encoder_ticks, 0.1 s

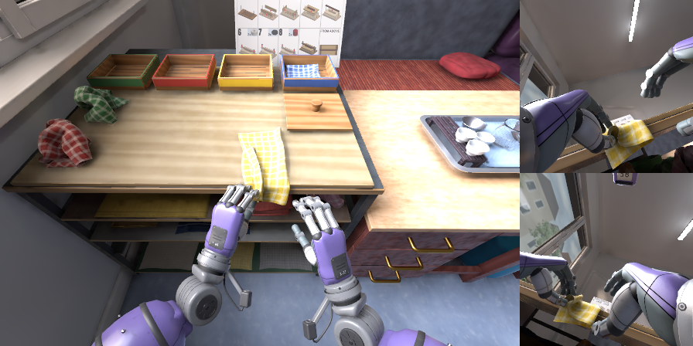R joints 23 38 -45 107 -128 -49 152, 432 -81 6, 88 42 -23, 26 0 97, 59, tips 15 10 124, 21 84 125, 4 84 125, -12 85 122. L joints 31 26 -45 102 -126 -38 146, 480 17 7, 86 -43 -28, -31 0 -95, 13, tips 15 -32 124, 21 -60 126, 4 -60 126, -13 -61 122. Torso joints 297. Base. Head 0 50. Camera 197 0 434, 64 0 -77, 0 -100 0
2315,2480,1537,3265,589,1487,3774,59,15,10,124,21,84,125,4,84,125,-12,85,122,2395,2344,1539,3213,618,1613,3715,13,15,-32,124,21,-60,126,4,-60,126,-13,-61,122,297,0,0,2048,2049,2617

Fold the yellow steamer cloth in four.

2315,2480,1537,3265,589,1487,3774,60,15,9,124,21,84,125,4,84,125,-12,85,122,2395,2344,1539,3213,618,1613,3714,5,15,-36,124,21,-54,126,4,-54,126,-13,-55,122,297,0,0,2048,2048,2617
